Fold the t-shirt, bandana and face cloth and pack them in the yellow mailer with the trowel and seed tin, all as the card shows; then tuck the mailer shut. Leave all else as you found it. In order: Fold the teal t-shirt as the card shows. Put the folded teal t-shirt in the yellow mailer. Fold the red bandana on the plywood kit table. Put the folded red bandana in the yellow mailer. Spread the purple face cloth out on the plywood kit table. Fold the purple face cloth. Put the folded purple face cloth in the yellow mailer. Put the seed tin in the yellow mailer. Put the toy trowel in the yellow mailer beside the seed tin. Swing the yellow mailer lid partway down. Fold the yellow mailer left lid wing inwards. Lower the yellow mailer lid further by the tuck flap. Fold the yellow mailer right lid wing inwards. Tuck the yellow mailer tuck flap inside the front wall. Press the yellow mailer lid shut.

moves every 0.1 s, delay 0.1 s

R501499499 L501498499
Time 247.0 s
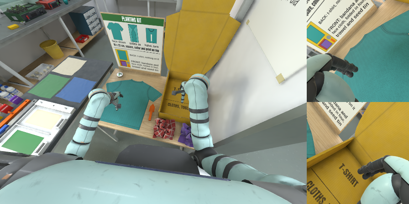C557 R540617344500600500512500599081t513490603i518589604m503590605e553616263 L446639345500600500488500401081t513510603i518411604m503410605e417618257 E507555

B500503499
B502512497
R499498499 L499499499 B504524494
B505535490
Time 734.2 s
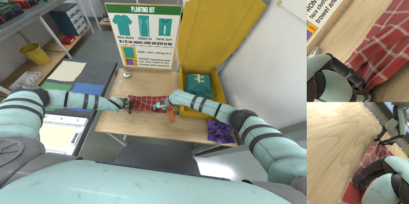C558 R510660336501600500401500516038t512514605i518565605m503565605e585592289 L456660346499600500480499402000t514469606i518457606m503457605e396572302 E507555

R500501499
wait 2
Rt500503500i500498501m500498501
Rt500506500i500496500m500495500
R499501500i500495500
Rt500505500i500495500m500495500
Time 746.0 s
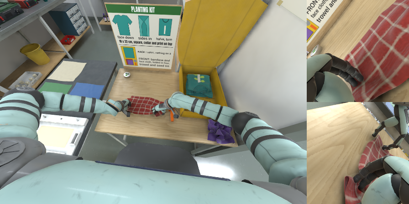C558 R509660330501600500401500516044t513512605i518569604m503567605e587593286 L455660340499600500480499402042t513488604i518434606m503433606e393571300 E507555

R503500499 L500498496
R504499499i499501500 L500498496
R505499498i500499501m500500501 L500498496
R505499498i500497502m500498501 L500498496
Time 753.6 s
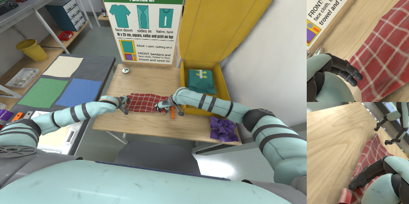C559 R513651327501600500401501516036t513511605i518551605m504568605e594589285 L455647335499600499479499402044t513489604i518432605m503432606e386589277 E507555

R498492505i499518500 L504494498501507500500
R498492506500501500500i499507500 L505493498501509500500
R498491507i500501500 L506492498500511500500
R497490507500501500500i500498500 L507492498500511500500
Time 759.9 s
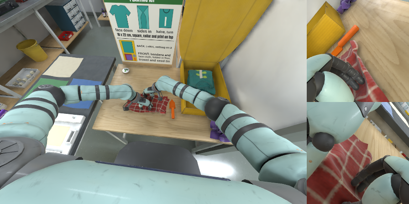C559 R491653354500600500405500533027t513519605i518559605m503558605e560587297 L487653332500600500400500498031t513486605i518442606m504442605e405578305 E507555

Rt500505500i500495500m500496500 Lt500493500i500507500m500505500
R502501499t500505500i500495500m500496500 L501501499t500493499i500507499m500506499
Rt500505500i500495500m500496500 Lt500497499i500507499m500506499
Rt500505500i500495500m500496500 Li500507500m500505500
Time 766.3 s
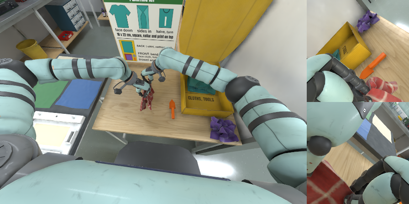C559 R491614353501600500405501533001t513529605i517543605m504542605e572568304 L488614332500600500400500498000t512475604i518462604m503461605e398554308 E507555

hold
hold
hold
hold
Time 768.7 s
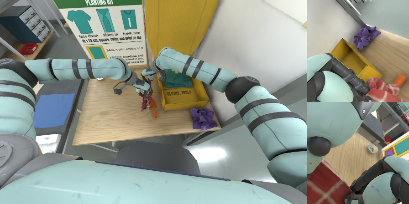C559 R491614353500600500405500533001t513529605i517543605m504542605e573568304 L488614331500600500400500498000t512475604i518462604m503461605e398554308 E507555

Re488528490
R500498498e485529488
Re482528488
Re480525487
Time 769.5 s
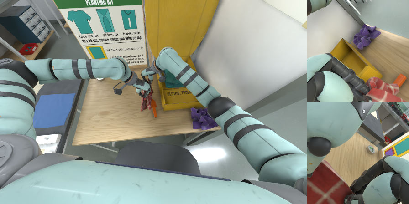C559 R491614353500600499405500533001t513529605i517543605m504542605e563586296 L488614331500600500400500498000t512475604i518462604m503461605e398554309 E507555

hold
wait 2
R503497501 L504497501500499500500
R506496503500499500500e504494504 L508497503500498500500
R508496504e506491505 L511496504500497500500
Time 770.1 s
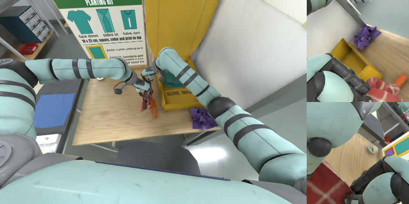C559 R491614353500600500405500533001t513529605i517543605m504542605e563586297 L488614332500600500400500498000t512475604i518462604m503461605e399554309 E507555

R509496505500499500500e506491505 L513496504500496500500
R510496506500498500500e505493504 L514496505501495500500
R511496506500498500500 L516496506501495500500
R512496506500498501500 L517495506500495500500
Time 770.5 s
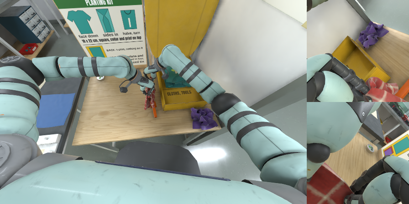C559 R495612356501600500405501530001t513529605i517543605m504542605e566583298 L494612334500600500400500491000t512475604i518462604m503461605e403554311 E507555

R513496506501498501500 L518496506500494500500
R515496506501498500500 L519497505500494500500
R517497505500498499500 L520497505501494500500
R518498504500498500500 L521498504501495500500
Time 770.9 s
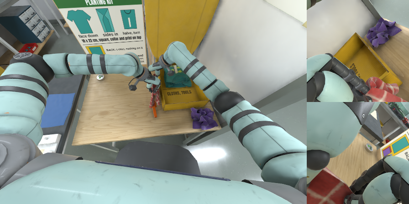C560 R500611359500600500404500527001t513529605i517543605m504542605e568581299 L501611337500600499401500483000t512475604i518462604m503461605e410554315 E507555

R519498503500498500500 L521499503500496500500
R521500502 L521499502
R522501502 L522500502
R522501502 L522502501
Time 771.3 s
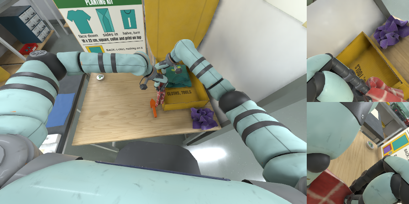C560 R508611361500600500403500525001t513529605i517543605m504542605e572581299 L509611339500600499403500477000t512475604i518462604m503461605e418555319 E507555

R522502501 L521502501
R521502501 L521502501
R520503501 L521503501
R520504500 L519504500
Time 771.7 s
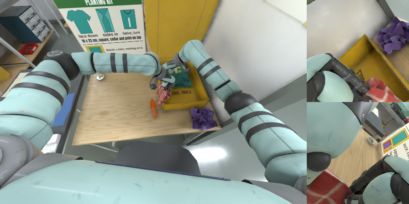C560 R517612362500600500403500525001t513529605i517543605m504542605e577581297 L519613341500600499403499477000t512475604i518462604m503461605e427557321 E507555

R519505500 L518505500
R518507501 L518508500
R517510500 L517510500
R514512499 L514512500
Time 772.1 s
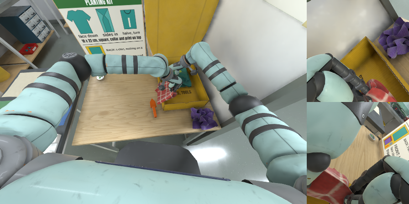C560 R527616363500600500403500525001t513529605i517543605m504542605e581582295 L529616341499600500403499477000t512475604i518462604m503461605e436559322 E507555

R512513500 L512513500
R511513500 L510512500
R509512499 L508512499
R507511499 L507511499
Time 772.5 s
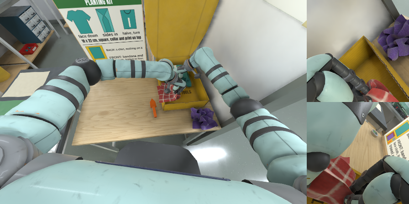C560 R533622363500600500403500525001t513529605i517543605m504542605e583585293 L535622342499600500403499477000t512475604i518462604m503461605e442563321 E507555

R505510499 L506510499
R504509499 L504509498
R503507499 L502508499
R501503499 L501504499
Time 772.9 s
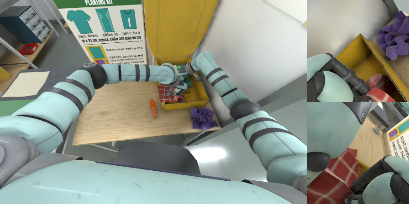C560 R536628364500600500403500525001t513529605i517543605m504542605e583586292 L537628342500600500403499477000t512475604i518462604m503461605e446567320 E507555

hold
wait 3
R499498499
R498498499
hold
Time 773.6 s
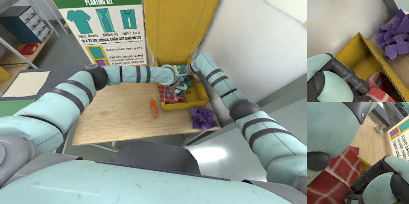C560 R536629364500600500403500525001t513529605i517543605m504542605e583587292 L538629342500600500403500477000t512475604i518462604m503461605e446568319 E507555

hold
hold
R499494498 L498494498
R498490498 L497490498
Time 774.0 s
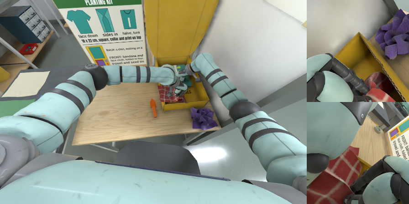C560 R536629364500600500403500525001t513529605i517543605m504542605e582587292 L538629342500600500403500477000t512475604i518462604m503461605e446568319 E507555

R496487498 L496488498
R495486498 L495486498
R494485498 L493484498
R493483498 L492484498
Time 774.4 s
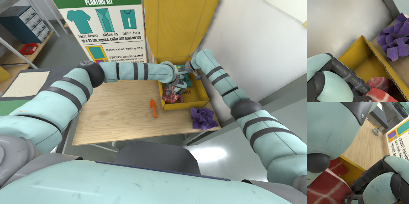C560 R534624363500600500403500525001t513529605i517543605m504542605e583586292 L536624342500600500403500477000t512475604i518462604m503461605e444565320 E507555

R491482498 L490483498
R488482497 L489482497
R485482496 L486481496
R483482496 L483482496
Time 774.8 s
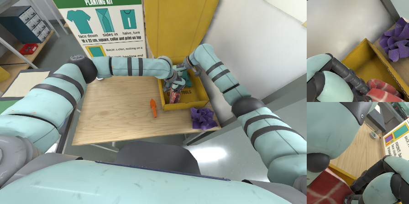C560 R530616362500600500403500525001t513529605i517543605m504542605e583583294 L532616341500600500403500477000t512475604i518462604m503461605e439561321 E507555

R481486496 L481487496
R480491496 L480491496
R479494496 L478495496
R478496496 L478497495
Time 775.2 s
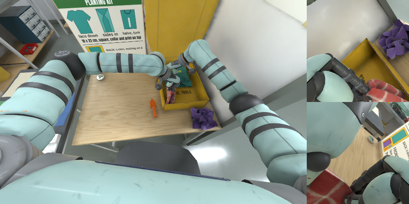C559 R522612361501600500403501525001t513529605i517543605m504542605e581581296 L523612340500600500403500477000t512475604i518462604m503461605e431557321 E507555

R481498496 L481498496
R485499496 L485499497
R490503497 L491504496
R495508497 L495508497
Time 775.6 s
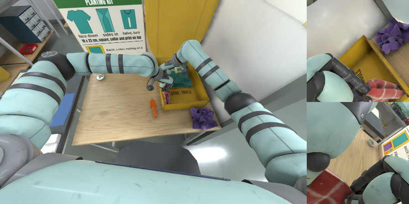C559 R514612360501600500403501525001t513529605i517543605m504542605e577581297 L516612339500600500403500477000t512475604i518462604m503461605e423556320 E507555

R497510498 L497509498e499503499
R499509498 L499509498
R500505498
R500500499 L500500499
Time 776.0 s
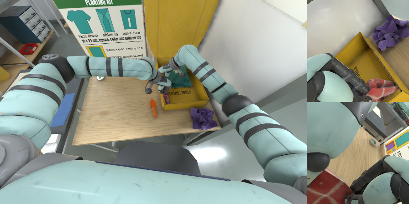C559 R513616360500600500403500525001t513529605i517543605m504542605e575583296 L514616338500600500403500477000t512475604i518462604m503461605e421558319 E507555

hold
L500499499
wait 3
R501499499 L501499499
hold
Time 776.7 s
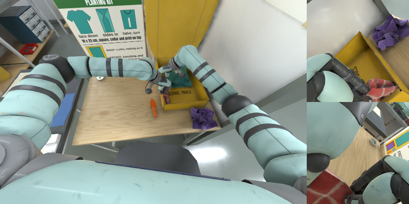C559 R513616360500600500403500525001t513529605i517543605m504542605e575583296 L514617338500600500403500477000t512475604i518462604m503461605e421558319 E507555

hold
hold
R502500499 L502500498
R504501499 L504501499
R506502499 L506502499
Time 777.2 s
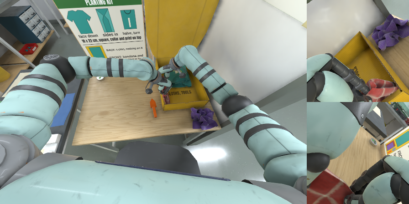C559 R513617360500600500403500525001t513529605i517543605m504542605e575584296 L515617338500600500403500477000t512475604i518462604m503461605e422559319 E507555

R507503499 L506503499
R507505499 L506505499
R506505499 L507506499
R507506500 L507506500
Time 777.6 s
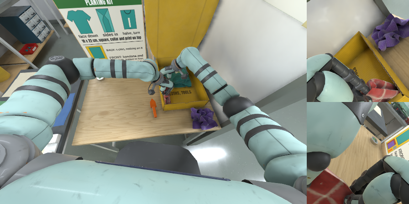C559 R516619360500600500403500525001t513529605i517543605m504542605e576585295 L517619338500600500403500477000t512475604i518462604m503461605e425560319 E507555

R508507500 L508507500
R508508499 L508508499
R509509499 L509508499
R511508500 L510508500
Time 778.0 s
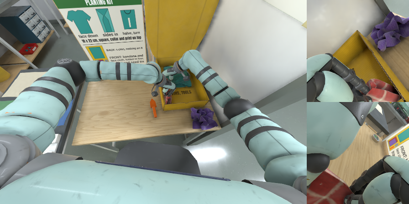C559 R519622360500600500403500525001t513529605i517543605m504542605e578586294 L521622339500600500403500477000t512475604i518462604m503461605e428563320 E507555

R511508501 L511509500
R512509500 L512509500
R512509500 L512509500
R512509500 L512509500
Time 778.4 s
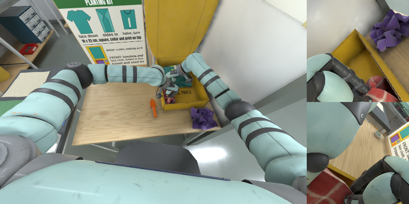C559 R524627361500600500403500525001t513529605i517543605m504542605e579588292 L526628339500600500403499477000t512475604i518462604m503461605e434566319 E507555

R513509500 L513509500
R513509500 L513509500
R513509500 L513509500
R513509500 L513510500
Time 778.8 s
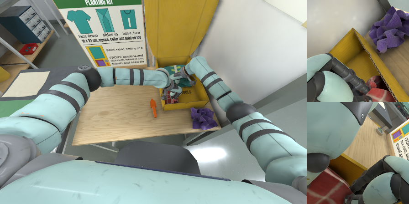C559 R530632361500600500403500525001t513529605i517543605m504542605e580589291 L532632340499600500403499477000t512475604i518462604m503461605e440570319 E507555

R513509500 L513510500
R513510500 L512509500
R512510500 L512509500
R512509500 L512510500
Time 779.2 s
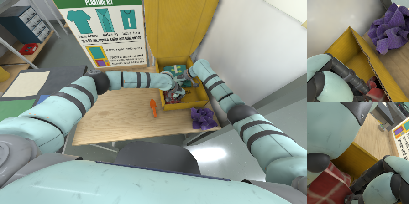C559 R535637362500600500403500525001t513529605i517543605m504542605e581590290 L537637340500600500403499477000t512475604i518462604m503461605e447573317 E507555

R511509500 L511510499
R511509499 L511509499
R511508499 L511508499
R510508500 L510508499
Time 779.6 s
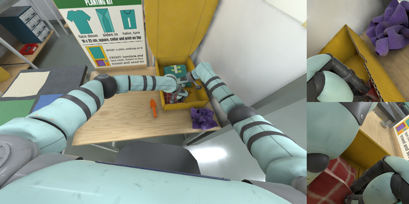C559 R541642362500600500403500525001t513529605i517543605m504542605e582591289 L542642341499600499403499477000t512475604i518462604m503461605e454576315 E507555

R509508499 L509507500
R508507499 L508507499
R508506500 L508506499
R508504500 L507505499
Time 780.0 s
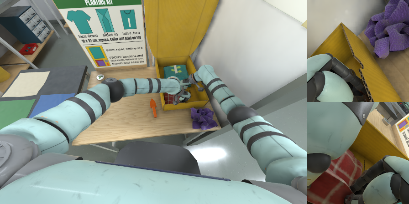C559 R546647362500600500403500525001t513529605i517542605m504542605e582591289 L548647341500600500403499477000t512475604i518462604m503461605e460579312 E507555

R507503499 L507504499
R506503499 L507503499
R506503500 L506503500
R505501500 L505502499
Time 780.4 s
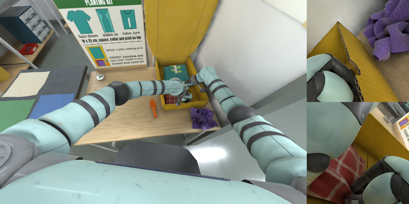C559 R549649363500600500403500525001t513529605i517542605m504543605e582591289 L551649341500600500403499477000t512475604i518462604m503461605e466580310 E507555

R504501499 L504501499
R502500499
hold
hold
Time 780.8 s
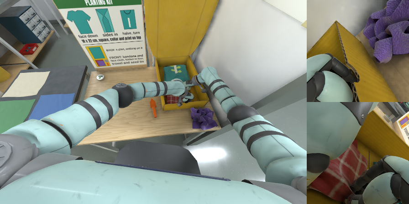C559 R551651363500600500403500525001t513529605i517542605m504543605e581590290 L553651342500600500403499477000t512474604i518462604m503461605e469581308 E507555

hold
hold
hold
L498498499
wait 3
Rt500507498i501499500m499502500 L500498498t501493498i499499500m501498499
R501498498t500496499i501510500m499511500 Lt501501500i501486503m500487501
Rt500489500i501516501m500517500 L500498499t501507500i500479501m500481501
